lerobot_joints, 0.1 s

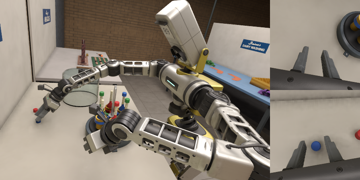R joints 83 22 -106 47 -94 33 17, 717 -184 36, 62 16 -77, 26 -97 0, 42. L joints 97 68 -98 109 -72 51 -25, 475 202 172, 32 -56 -77, -87 -50 0, 30. Torso joints 332. Base. Camera 525 645 571, -32 -86 -39, -95 28 16
{"right_j1.pos": 82.6, "right_j2.pos": 21.8, "right_j3.pos": -105.9, "right_j4.pos": 46.8, "right_j5.pos": -93.9, "right_j6.pos": 32.8, "right_j7.pos": 17.5, "right_grip.pos": 38, "left_j1.pos": 97.4, "left_j2.pos": 68.3, "left_j3.pos": -97.9, "left_j4.pos": 109.5, "left_j5.pos": -71.9, "left_j6.pos": 50.9, "left_j7.pos": -25.1, "left_grip.pos": 27, "t1.pos": 332.3, "forward.pos": 0.0, "left.pos": 0.0, "turn_left.pos": 0.0}

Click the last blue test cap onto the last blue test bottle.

{"right_j1.pos": 80.8, "right_j2.pos": 20.8, "right_j3.pos": -105.7, "right_j4.pos": 44.9, "right_j5.pos": -93.8, "right_j6.pos": 31.5, "right_j7.pos": 16.7, "right_grip.pos": 38, "left_j1.pos": 97.4, "left_j2.pos": 68.3, "left_j3.pos": -97.9, "left_j4.pos": 109.5, "left_j5.pos": -71.9, "left_j6.pos": 50.8, "left_j7.pos": -25.2, "left_grip.pos": 27, "t1.pos": 332.4, "forward.pos": 0.0, "left.pos": 0.0, "turn_left.pos": 0.0}
